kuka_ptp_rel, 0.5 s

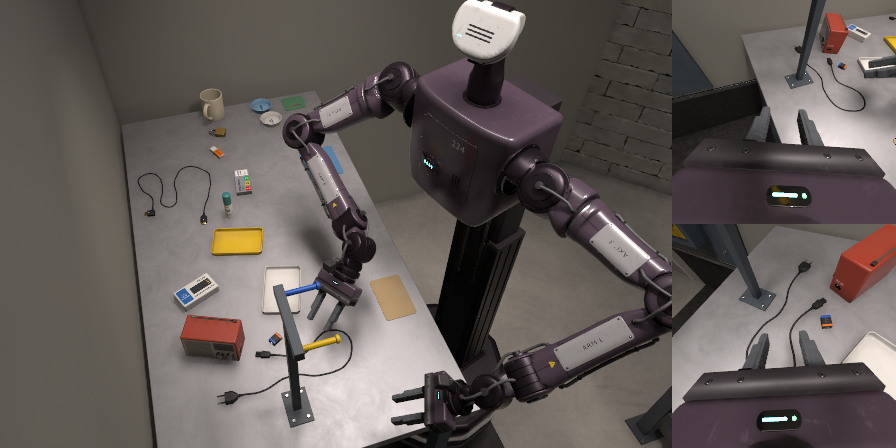R joints 48 39 -103 112 20 -59 -109, 463 -34 898, 73 22 -65, 27 -96 -4, 43. L joints 44 89 -85 112 -2 10 -116, 474 277 962, 61 -54 -58, -67 -74 0, 39. Torso joints 819. Base. Camera 889 621 2103, -40 -55 -74, -81 58 1

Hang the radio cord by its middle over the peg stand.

R: PTP_REL {A1 0.13, A2 -5.89, A3 -14.85, A4 -2.31, A5 16.57, A6 10.53, A7 -15.53}
R: GRIP(39.9)
L: PTP_REL {A1 0.95, A2 6.61, A3 2.56, A4 -4.13, A5 -3.03, A6 11.13, A7 1.14}
